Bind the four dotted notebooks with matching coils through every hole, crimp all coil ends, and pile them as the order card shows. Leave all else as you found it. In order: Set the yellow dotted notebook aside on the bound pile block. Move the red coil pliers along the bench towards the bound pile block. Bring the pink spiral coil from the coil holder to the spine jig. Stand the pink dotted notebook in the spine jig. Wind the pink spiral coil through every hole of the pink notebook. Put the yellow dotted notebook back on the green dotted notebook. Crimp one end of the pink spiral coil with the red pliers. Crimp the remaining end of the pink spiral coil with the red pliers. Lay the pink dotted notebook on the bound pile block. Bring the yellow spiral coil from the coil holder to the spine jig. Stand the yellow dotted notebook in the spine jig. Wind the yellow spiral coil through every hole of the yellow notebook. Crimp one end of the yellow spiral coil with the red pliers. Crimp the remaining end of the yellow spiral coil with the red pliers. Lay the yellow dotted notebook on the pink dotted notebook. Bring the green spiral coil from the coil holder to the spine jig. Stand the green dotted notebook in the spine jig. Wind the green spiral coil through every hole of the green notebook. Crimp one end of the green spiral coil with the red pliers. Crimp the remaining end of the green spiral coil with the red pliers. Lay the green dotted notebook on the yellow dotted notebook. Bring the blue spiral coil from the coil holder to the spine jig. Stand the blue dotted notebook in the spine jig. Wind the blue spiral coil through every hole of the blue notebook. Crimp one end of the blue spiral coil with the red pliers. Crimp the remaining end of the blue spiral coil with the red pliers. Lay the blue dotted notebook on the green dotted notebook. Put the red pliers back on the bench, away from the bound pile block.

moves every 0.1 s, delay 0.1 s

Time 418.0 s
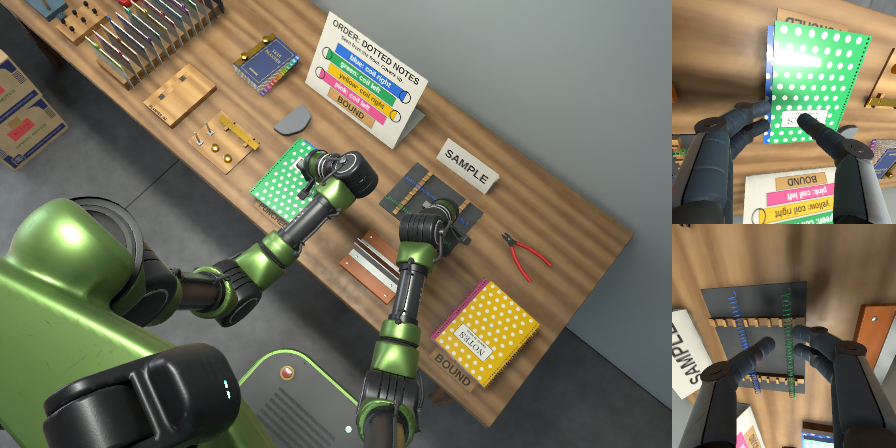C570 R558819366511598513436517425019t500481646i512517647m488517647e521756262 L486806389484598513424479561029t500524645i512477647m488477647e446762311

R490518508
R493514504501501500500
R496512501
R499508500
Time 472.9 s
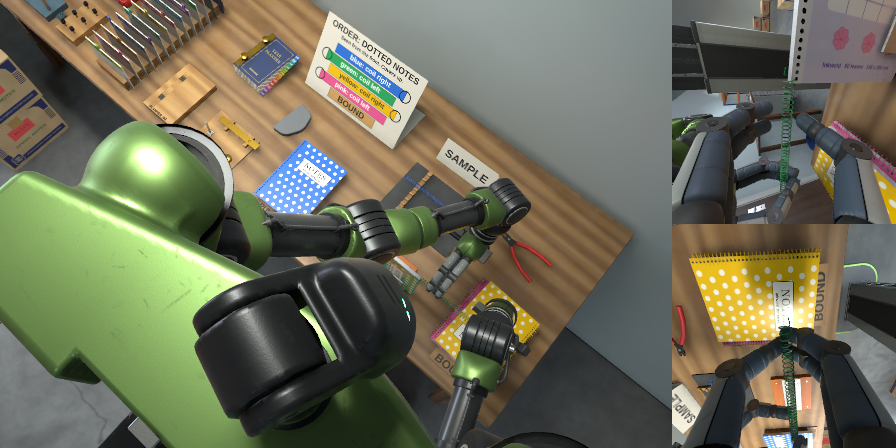C570 R575798299499600501433500426000t500496644i512504646m488505646e530737206 L553792321438536430526593525026t500522645i512480646m488479646e509722325

Rt500512494i500490495m500490495 L497496498518500484500
Rt500519489i500484492m500484492 L496495496522500480500
Rt500519488i500483491m500484491 L496495496527500475500
L496495495531500472500
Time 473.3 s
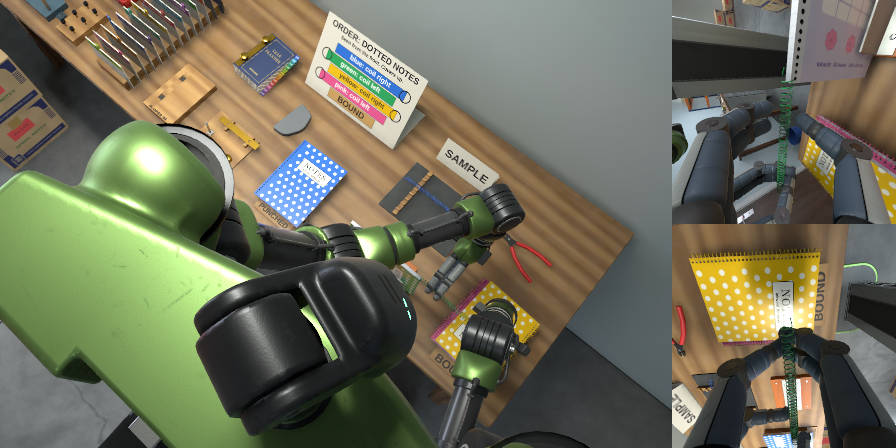C570 R575798299499600501433500426000t500500642i512502645m488503645e530737206 L552792320449564442544577546026t500522645i512479646m488479646e492733316

Rt500516490i500485492 L496495495533500470500
L495495495533500469500
L495495495533500469500
L495496495533500469500
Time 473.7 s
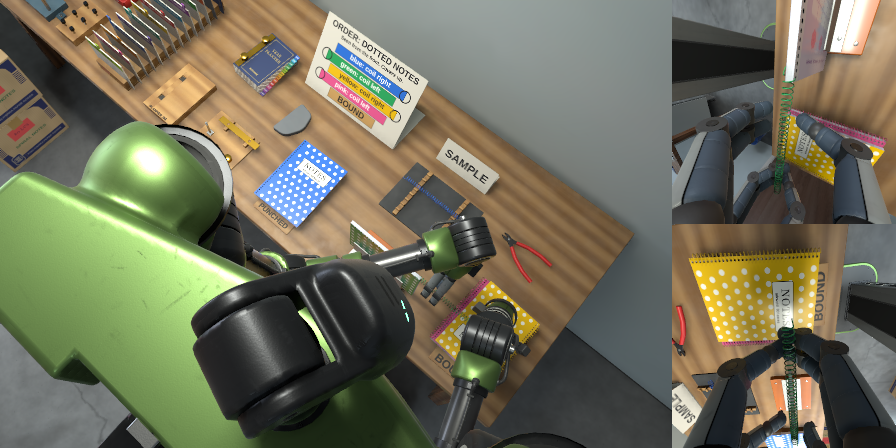C570 R575798299499600501433500426000t500500642i512502645m488503645e530737206 L552792320477594474564535569026t500522645i512479646m488479646e469740306

L495498495533500469500
L495499495533500469500
L495500495534500469500
L495501494534500469500
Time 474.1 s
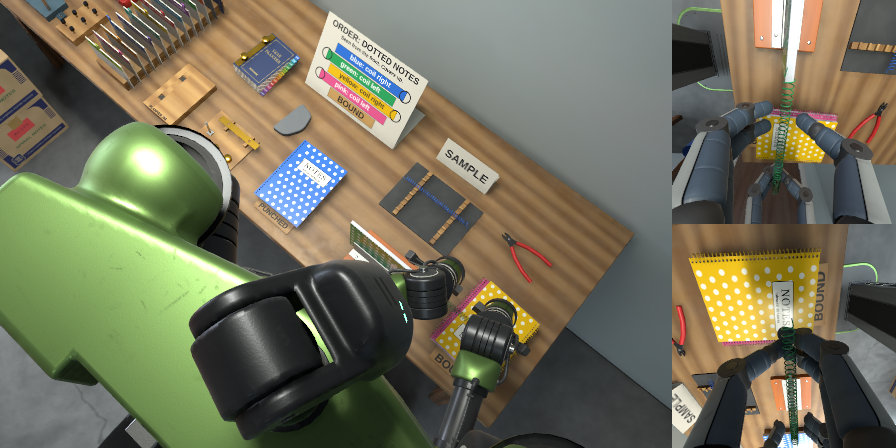C570 R575798299499600501433500426000t500500642i512502645m488503645e530737207 L551791319512599512567483573026t500522645i512479646m488479646e447740304

L495502494534501469500
L496503495534501469500
L497504496534501469500
L499504496534501468500
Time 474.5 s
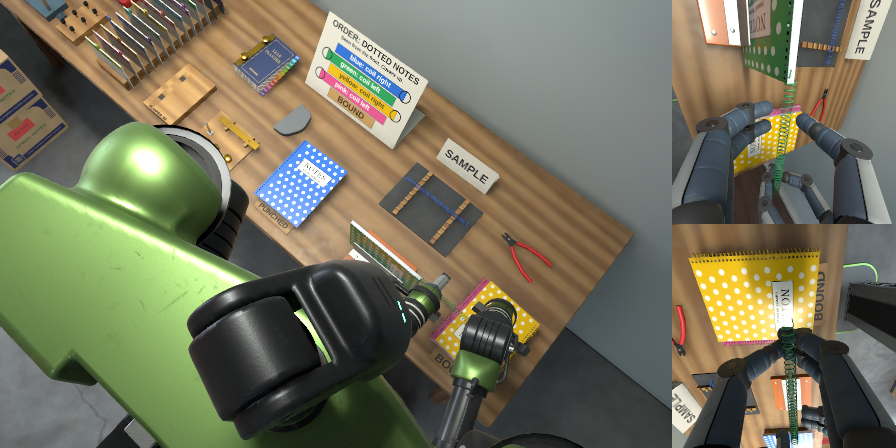C570 R575798299499600501433500426000t500500642i512502645m488503645e530737207 L550792318543577548553436556026t500522645i512479646m488479646e439739310

L499504496534501468500
L500504496533501469500
L500504496532501470500
L500503497527501475500
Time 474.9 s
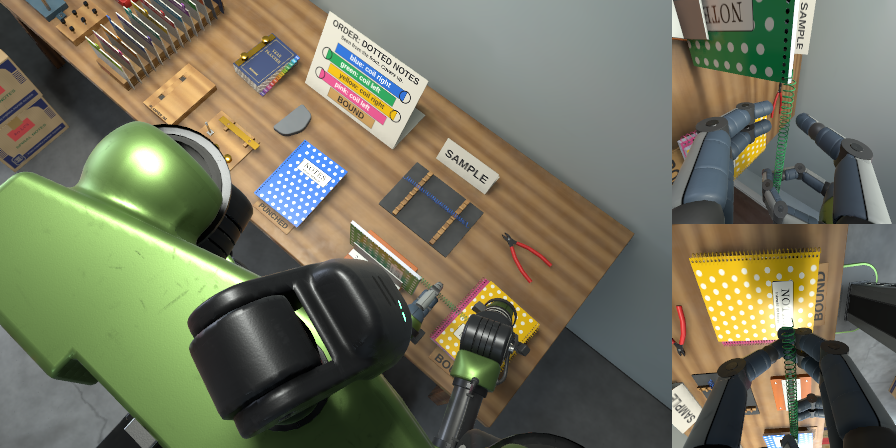C570 R575798299499600500433500426000t500500642i512502645m488503645e530737207 L550793318563534569524406524026t500522645i512479646m488479646e449740308

L500501497517501484500
hold
L499500500502500498500
hold
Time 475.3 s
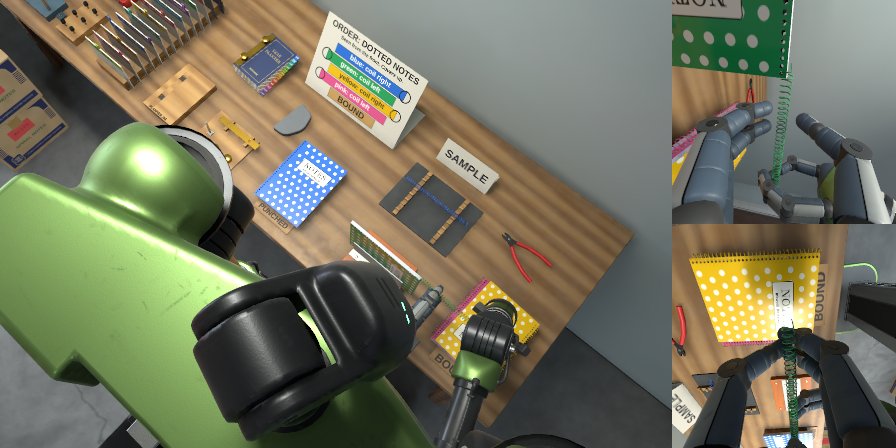C570 R575798299499600501433500426000t500500642i512502645m488503645e530737207 L551793317568514572511401509026t500522645i512479646m488479646e458741303

hold
hold
hold
hold
hold
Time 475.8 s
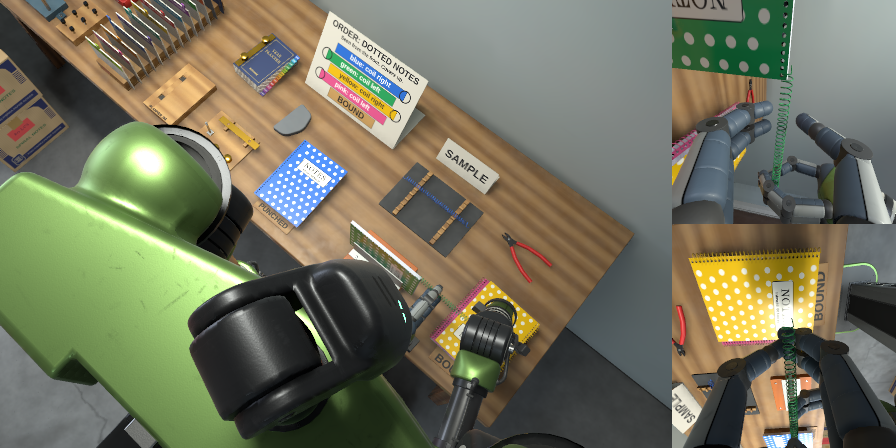C570 R575798299499600501433500426000t500500642i512502645m488503645e530737207 L551793318568514572511401509026t500522645i512479646m488479646e458741303

hold
L499500499501499501500
L499501499502499501500t500497500i500504500m500503500
Lt500491500m500509500
Li500504500m500506500
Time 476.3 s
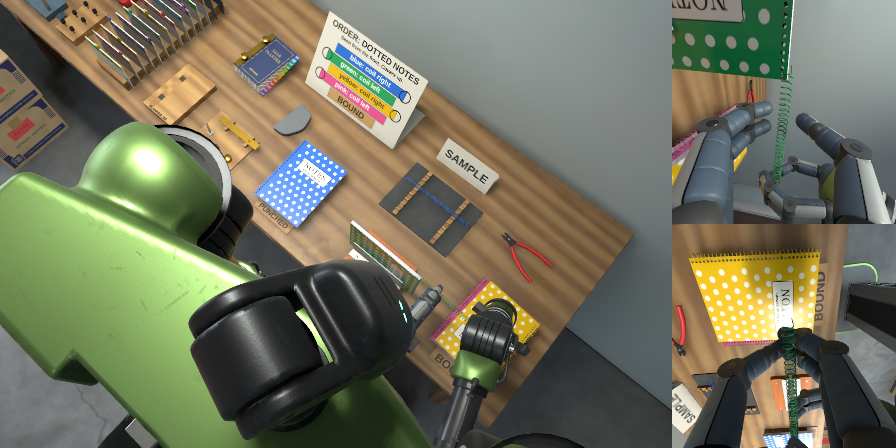C570 R575798299499600501433500426000t500500642i512502645m488503645e530737207 L551793318567514573511401508023t500521645i512481646m488480646e458741302

Lt500497500i500504500m500504500
Lt500497500i500504500m500504500
Lt500502500i500504500
Lt500498500i500501500m500501500
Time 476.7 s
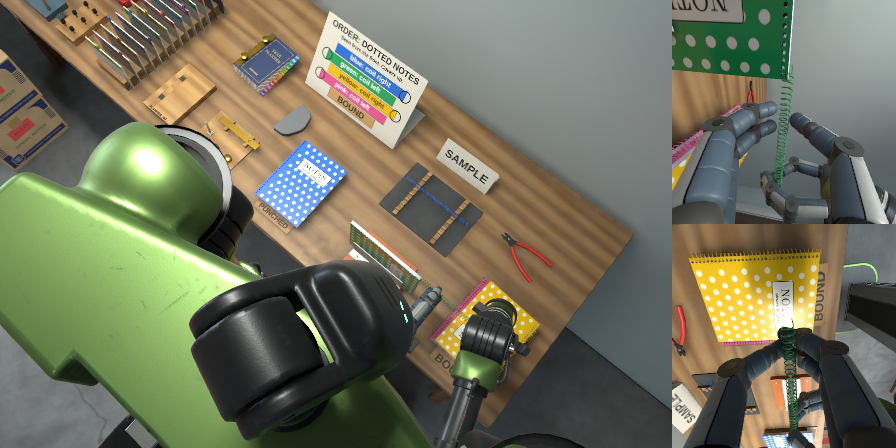C570 R575798299499600501433500426000t500500642i512502645m488503645e530737207 L551793317567514573512401508012t500515645i512485646m488486646e459741302

Lt500493497i500504498m500504498
Lt500487495i500507497m500508497
Li500508497m500509496
Li500508497m500509496
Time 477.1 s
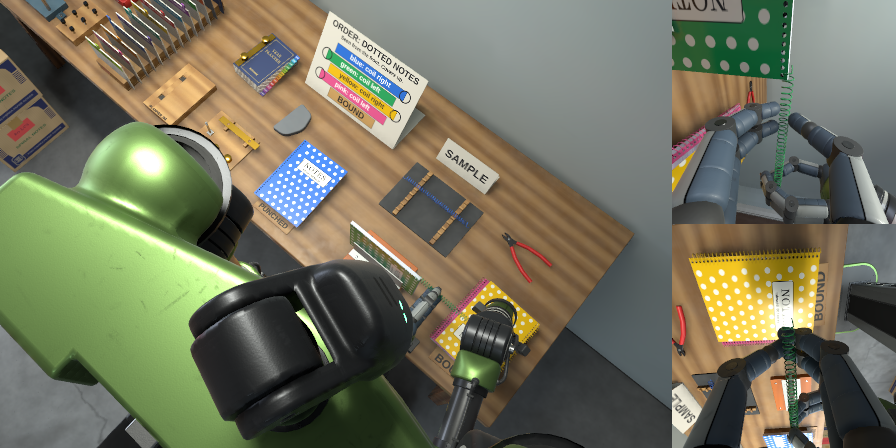C570 R575798299499600501433500426000t500500642i512502645m488503645e530737207 L551793317567514573511401508008t500512644i512487646m488488646e459741302

Lt500489496
hold
Lm500509497
Lt500490496
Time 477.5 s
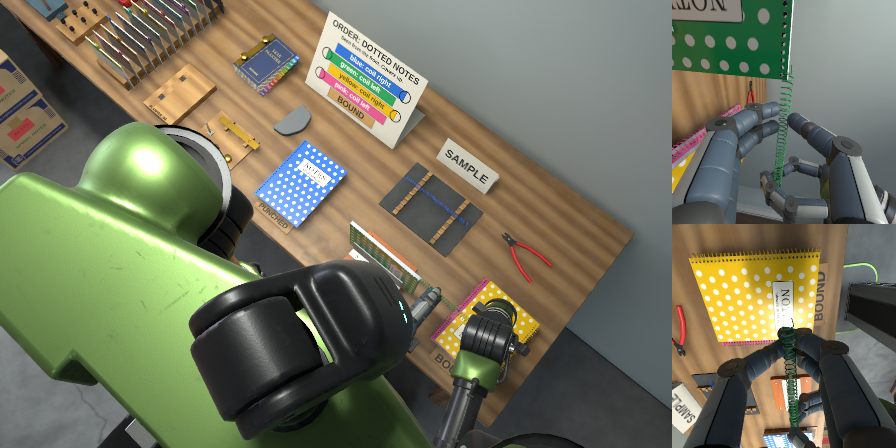C570 R575798299499600501433500426000t500500642i512502645m488503645e530737206 L551793317567514573512401508007t500512644i512488646m488488646e459741302

hold
hold
L500498501491499509500i500507498m500508497
L500496501481499518500t500491497
L500495502472499526500i500506498
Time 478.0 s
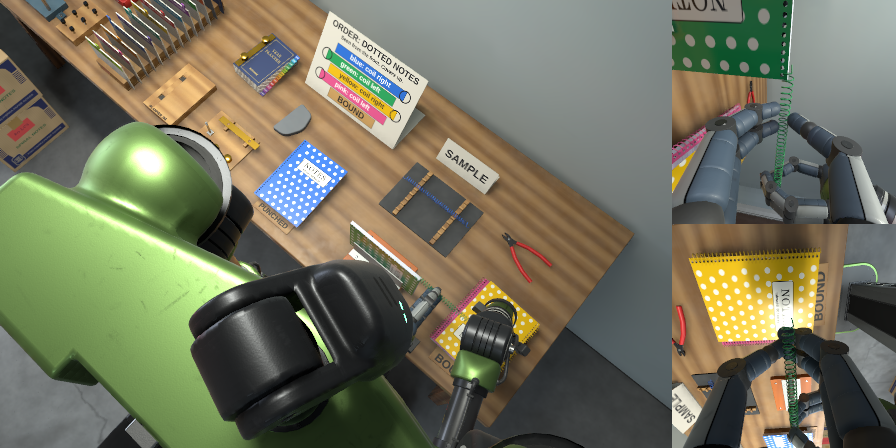C570 R575798299499600501433500426000t500500642i512502645m488503645e530737207 L551793318565520573516402512007t500512644i512488646m488488646e453741305

L500494502469499529500m500507497
L501494502467499530500t500491497i500505498
L501494502466499530500t500492497m500506498
L502495503466499530500i500504498
